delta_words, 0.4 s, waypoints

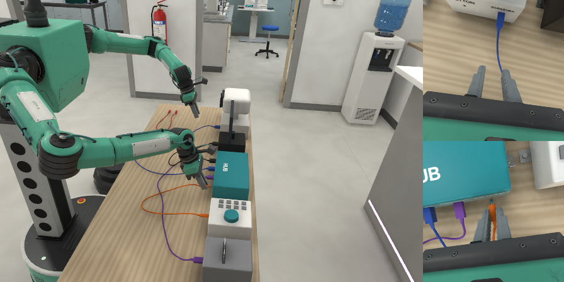R 0 702 849, 40 92 -3, -9 1 -100, 10. L -48 646 1321, 35 94 -3, -8 0 -100, 28. Base. Camera 1573, 2 52 86, 100 -4 0

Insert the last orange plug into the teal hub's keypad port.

R right 16 up 1 near 1 tipnear 1 tipright 1 close 10 L right 0
